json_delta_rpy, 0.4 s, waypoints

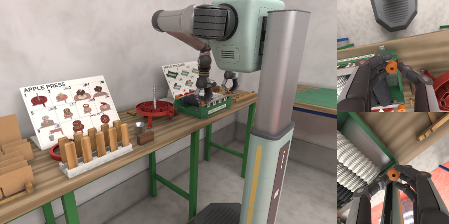R 331 -401 114, 0 0 -100, -59 -81 0, 23, tips 0 -18 144, 23 13 145, 0 22 147, -23 11 144. L 326 -92 110, 0 1 -100, 26 97 1, 21, tips 0 19 144, 23 -11 144, 0 -21 146, -23 -15 145. Base. Camera -423 929 499, 67 -66 -34, -70 -71 -1

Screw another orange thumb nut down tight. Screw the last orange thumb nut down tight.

{"right": {"position": {"x": 2.0, "y": 1.6, "z": -0.4}, "rotation": {"roll": -0.1, "pitch": 0.1, "yaw": -52.8}, "grip": 0.06, "thumb": {"thumb_x": 0.0, "thumb_y": 12.5, "thumb_z": -4.5}, "index": {"index_x": 0.0, "index_y": -4.7, "index_z": -1.1}, "middle": {"middle_x": 0.0, "middle_y": -12.8, "middle_z": -3.5}, "ring": {"ring_x": 0.0, "ring_y": -1.4, "ring_z": -0.3}}, "left": {"position": {"x": 3.0, "y": 1.1, "z": 0.9}, "rotation": {"roll": -0.2, "pitch": 0.4, "yaw": -51.7}, "grip": 0.05, "thumb": {"thumb_x": 0.0, "thumb_y": -14.9, "thumb_z": -5.4}, "index": {"index_x": 0.0, "index_y": 1.8, "index_z": -0.5}, "middle": {"middle_x": 0.0, "middle_y": 13.4, "middle_z": -4.0}, "ring": {"ring_x": 0.0, "ring_y": 6.2, "ring_z": -1.9}}, "base": {"forward": 0.1, "left": 0.0, "turn_left": 0.0}}
